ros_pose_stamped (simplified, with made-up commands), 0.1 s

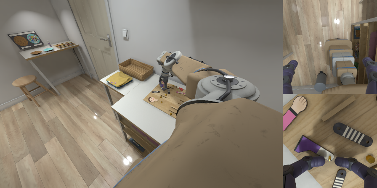R 338 -676 15, 0 0 -100, -84 55 0, 16, tips 0 -16 130, 0 16 130. L 384 142 410, 0 0 -100, 0 -100 0, 126, tips 0 75 146, 0 -74 147. Base. Head -50 45. Camera 73 -66 585, 45 -54 -71, -77 -64 0
right_pose: {position: {x: 0.3383, y: -0.6759, z: 0.0147}, orientation: {x: 0.476, y: -0.879, z: 0.001, w: 0.000}}
right_gripper: {position: 0.0160}
right_thumb: {thumb_x: 0.0000, thumb_y: -0.0164, thumb_z: 0.1297}
right_index: {index_x: 0.0000, index_y: 0.0162, index_z: 0.1304}
left_pose: {position: {x: 0.3844, y: 0.1422, z: 0.4097}, orientation: {x: -1.000, y: 0.000, z: 0.001, w: 0.001}}
left_gripper: {position: 0.1261}
left_thumb: {thumb_x: 0.0000, thumb_y: 0.0746, thumb_z: 0.1460}
left_index: {index_x: 0.0000, index_y: -0.0740, index_z: 0.1466}
base: {forward: 0.0000, left: 0.0000, turn_left: 0.000}
head: {pan: -0.874, tilt: 0.785}

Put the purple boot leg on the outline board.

right_pose: {position: {x: 0.3386, y: -0.6758, z: 0.0096}, orientation: {x: 0.477, y: -0.879, z: 0.001, w: -0.001}}
right_thumb: {thumb_x: 0.0000, thumb_y: -0.0172, thumb_z: 0.1297}
right_index: {index_x: 0.0000, index_y: 0.0163, index_z: 0.1303}
left_pose: {position: {x: 0.3845, y: 0.1423, z: 0.4097}, orientation: {x: -1.000, y: 0.000, z: 0.001, w: 0.001}}
base: {forward: -0.0001, left: 0.0000, turn_left: 0.000}
head: {pan: -0.871, tilt: 0.785}
